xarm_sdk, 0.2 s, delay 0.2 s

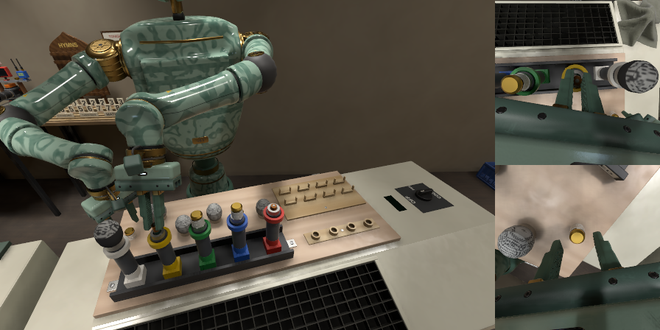R 428 -234 50, -1 0 -100, 71 -71 0, 45. L 567 -110 177, 42 -11 -90, -26 -97 0, 13. Base. Camera 902 18 523, -80 17 -58, 23 97 -4
right.set_servo_cartesian([428.5, -234.0, 49.7, -179.7, 0.2, 45.1])
right.set_gripper_position(352)
left.set_servo_cartesian([567.1, -110.1, 177.1, -179.7, -25.7, -14.9])
left.set_gripper_position(97)
base.move(0.0, 0.0, 0.0)

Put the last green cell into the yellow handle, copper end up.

right.set_servo_cartesian([428.5, -233.9, 49.7, -179.7, 0.2, 45.1])
left.set_servo_cartesian([567.3, -110.5, 165.8, -179.8, -25.7, -14.8])
left.set_gripper_position(0)
